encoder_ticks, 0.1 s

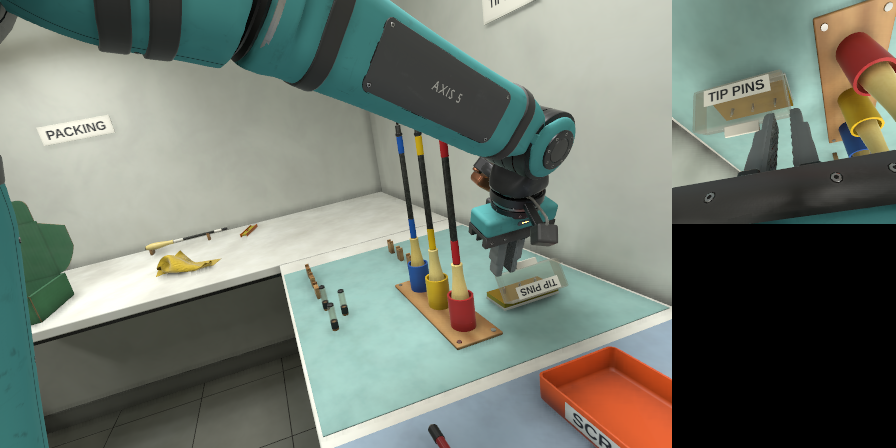R joints -12 8 108 21 56 -77, 705 202 815, 10 33 -94, -98 22 -3, 14. Base. Camera 293 -201 1092, 31 91 -28, 91 -37 -20
1915,2135,3280,2291,2685,1173,14,0,0,2048

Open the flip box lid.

1901,2177,3262,2305,2689,1134,16,0,0,2048
